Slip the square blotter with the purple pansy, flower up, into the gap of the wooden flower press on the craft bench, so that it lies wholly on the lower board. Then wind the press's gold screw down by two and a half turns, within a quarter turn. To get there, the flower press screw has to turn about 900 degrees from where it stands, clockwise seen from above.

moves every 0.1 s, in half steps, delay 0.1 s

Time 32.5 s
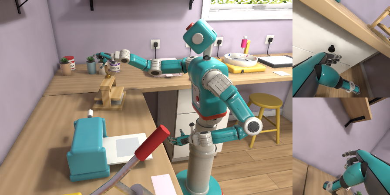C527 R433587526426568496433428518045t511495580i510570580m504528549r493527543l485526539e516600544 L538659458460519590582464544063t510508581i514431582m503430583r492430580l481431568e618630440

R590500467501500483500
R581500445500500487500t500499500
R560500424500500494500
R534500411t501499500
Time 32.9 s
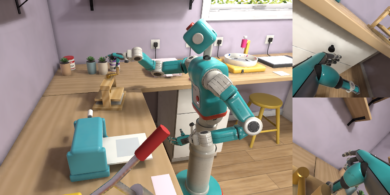C527 R451588521435576497425436517044t509495580i510570580m504528549r493527543l485526539e519604550 L538659458460519590582464545063t510508581i514431582m503430583r492430580l481431568e618630440

R500498414499500504500t502499500
R469496424499500511500
R456496449499500511500t503500500
R460496475499500509500
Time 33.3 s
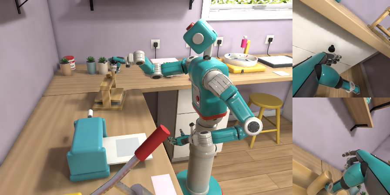C527 R451588503433574497427434517045t508494580i510570580m504528549r493527543l485526539e515604537 L538659458460519590582464544063t510508581i514431582m503430583r492430580l481431568e618630440

R477498493500500506500
Rt502501501
hold
R503498501t501502501
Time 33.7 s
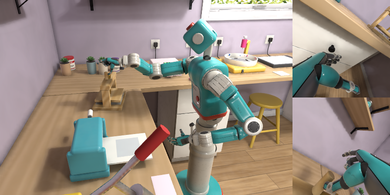C527 R445587499429571497430431517045t511494580i510570580m504528549r493527543l485526539e514602533 L538659458460519590582464544063t510508581i514431582m503430583r492430580l481431568e618630440

R503496501
R505484503
R510468505t500502500
R523454518t499502500e497476516
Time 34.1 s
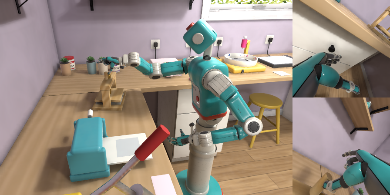C527 R446585499429571497430431517044t512495581i510570580m504528549r493527543l485526539e514601532 L538659458460519590582464544063t510508581i514431582m503430583r492430580l481431568e618630440

R538450534t498498499
R553460554t498496499
R566472567
R570478574
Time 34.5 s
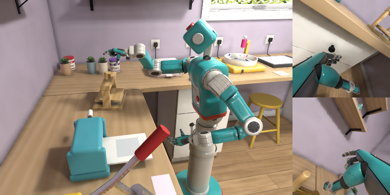C527 R455576508429571496430431517046t510494580i510570580m504528549r493527543l485526539e514598539 L538659458460519590582464544063t510508581i514431582m503430583r492430580l481431568e618630440

R570480574500500500500
R563482566
R554484556
R538488538
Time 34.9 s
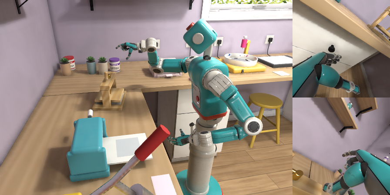C527 R469572522429570496430431517047t510492580i510570580m504528549r493527543l485526539e519600553 L538659458460519590582464544063t510508581i514431582m503430583r492430580l481431568e618630440

R522494522e511494522
R511498509
R505498503
hold
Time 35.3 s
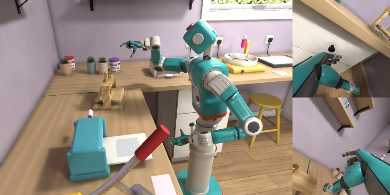C527 R473571527429571496430431517047t510492580i510570580m504528549r493527543l485526539e522599558 L538659458460519590582464544063t510508581i514431582m503430583r492430580l481431568e618631439

hold
hold
hold
hold
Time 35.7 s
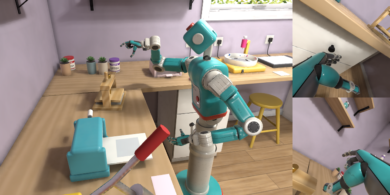C527 R473571527429571496430431517047t510492580i510570580m504528549r493527543l485526539e522599558 L538659458460519590582464544063t510508581i514431582m503430583r492430580l481431568e618631439

hold
hold
hold
hold
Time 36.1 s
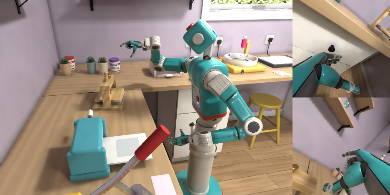C527 R473571527429571496430431517047t510492580i510570580m504528549r493527543l485526539e522599558 L538659458460519590582464544063t510508581i514431582m503430583r492430580l481431568e618631439

done
